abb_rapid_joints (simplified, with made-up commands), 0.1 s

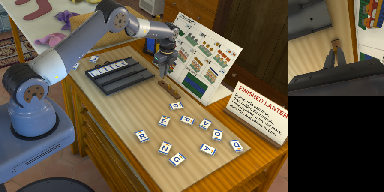R joints 3 71 40 0 70 -87, 696 -34 72, -1 0 -100, 99 -10 -1, 12. Torso joints 539. Base. Camera -203 -763 878, 56 53 -64, 72 -69 6
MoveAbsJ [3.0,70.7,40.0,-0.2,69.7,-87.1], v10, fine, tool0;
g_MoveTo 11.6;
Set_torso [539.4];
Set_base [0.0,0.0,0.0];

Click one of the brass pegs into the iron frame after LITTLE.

MoveAbsJ [0.1,68.7,41.0,-0.1,70.8,-84.2], v200, fine, tool0;
g_MoveTo 0.1;
